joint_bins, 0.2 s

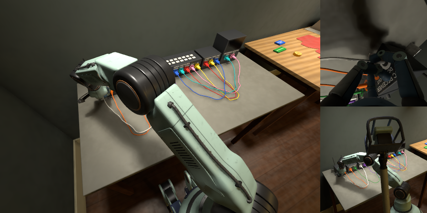R joints -27 41 67 -23 45 46, 629 275 41, 38 -3 -92, 92 -9 38, 16, tips 0 29 103, 7 -6 127, -9 -4 128. Torso joints 166. Base. Camera 47 179 589, 56 -25 -79, -41 -91 0

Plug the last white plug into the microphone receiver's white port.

129 131 123 131 129 125 2 128 128 128 128 128 128 128 128 128 128 128 128 128
